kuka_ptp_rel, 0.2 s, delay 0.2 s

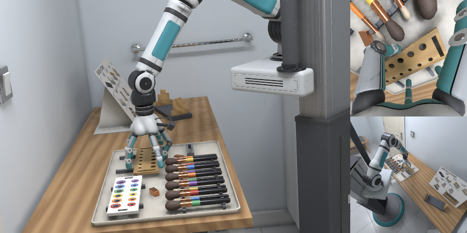R joints -69 48 96 0 36 22, 264 522 38, 1 0 -100, 69 73 0, 119, tips 0 -39 146, 112 -36 129, 48 66 146, -48 66 146, -110 -36 130. Torso joints 722. Base. Camera -885 1477 571, 70 -66 -26, -70 -71 -10

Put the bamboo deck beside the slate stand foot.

PTP_REL {A1 0.01, A2 0.09, A3 0.03, A4 0.00, A5 -0.12, A6 -0.01}
